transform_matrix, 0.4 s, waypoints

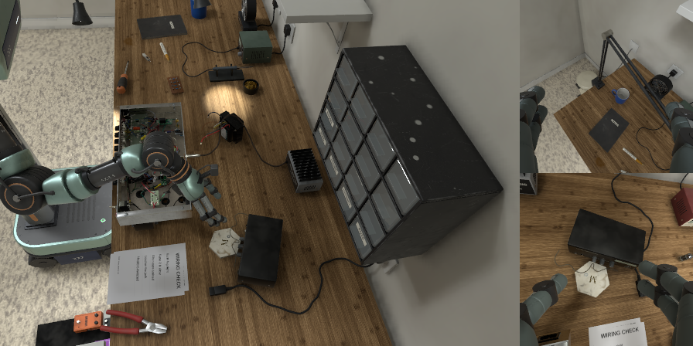R 611 -513 211, 54 -27 -79, -9 -96 27, 78, tips 0 -52 146, 12 43 147, -12 43 146. L 429 604 613, 51 52 -69, 73 -68 3, 126, tips 0 75 145, 12 -74 147, -12 -74 147. Camera 536 -969 1056, 20 54 -82, 97 -21 11
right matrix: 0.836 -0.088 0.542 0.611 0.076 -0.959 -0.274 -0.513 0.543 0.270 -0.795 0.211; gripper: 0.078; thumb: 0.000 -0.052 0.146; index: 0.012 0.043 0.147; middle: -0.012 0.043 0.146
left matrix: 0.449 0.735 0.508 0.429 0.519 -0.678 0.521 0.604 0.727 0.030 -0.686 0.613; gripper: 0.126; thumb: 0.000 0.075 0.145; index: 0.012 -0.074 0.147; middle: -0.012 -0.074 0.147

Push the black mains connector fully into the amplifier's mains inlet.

right matrix: 0.896 -0.089 0.436 0.577 0.066 -0.942 -0.329 -0.618 0.440 0.324 -0.838 0.241; gripper: 0.050; thumb: 0.000 -0.038 0.146; index: 0.012 0.028 0.147; middle: -0.012 0.028 0.147
left matrix: 0.449 0.735 0.508 0.429 0.519 -0.677 0.521 0.604 0.728 0.030 -0.685 0.613
